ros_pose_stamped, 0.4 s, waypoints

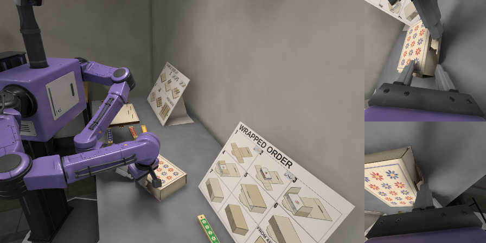R 497 -215 58, -21 32 -92, -64 -76 -12, 0. L 449 -139 44, 85 7 -53, -42 -52 -74, 53. Base. Camera 696 -858 647, -8 88 -46, 99 11 3
right_pose: {position: {x: 0.4973, y: -0.2147, z: 0.0577}, orientation: {x: -0.925, y: 0.326, z: 0.154, w: 0.119}}
right_gripper: {position: 0.0000}
left_pose: {position: {x: 0.4493, y: -0.1393, z: 0.0436}, orientation: {x: -0.770, y: 0.412, z: -0.410, w: 0.263}}
left_gripper: {position: 0.0534}
base: {forward: 0.0000, left: 0.0000, turn_left: 0.000}

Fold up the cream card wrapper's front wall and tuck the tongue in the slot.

right_pose: {position: {x: 0.5036, y: -0.2113, z: 0.0521}, orientation: {x: -0.924, y: 0.330, z: 0.166, w: 0.099}}
right_gripper: {position: 0.0005}
left_pose: {position: {x: 0.4525, y: -0.1378, z: 0.0289}, orientation: {x: -0.785, y: 0.413, z: -0.393, w: 0.244}}
left_gripper: {position: 0.0496}
base: {forward: 0.0002, left: 0.0000, turn_left: 0.001}
